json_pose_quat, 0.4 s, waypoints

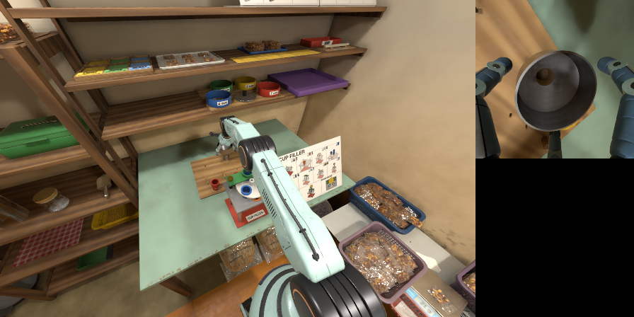R 793 -75 915, 38 -3 -92, 37 -91 19, 121, tips 0 -68 147, 60 34 147, -59 35 147. Base. Head -24 44. Camera 43 176 1576, 65 -30 -70, -41 -91 0
{"arm": {"position": [0.793, -0.075, 0.915], "rotation": [0.057, 0.959, 0.206, 0.187], "gripper": 0.121, "thumb": [0.000, -0.068, 0.147], "index": [0.060, 0.034, 0.147], "middle": [-0.059, 0.035, 0.147]}, "base": [0.000, 0.000, 0.000], "head": [-0.425, 0.769]}

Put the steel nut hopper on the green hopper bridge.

{"arm": {"position": [0.794, -0.074, 0.910], "rotation": [0.057, 0.959, 0.206, 0.188], "gripper": 0.120, "thumb": [0.000, -0.066, 0.147], "index": [0.058, 0.033, 0.147], "middle": [-0.058, 0.033, 0.147]}, "head": [-0.423, 0.769]}
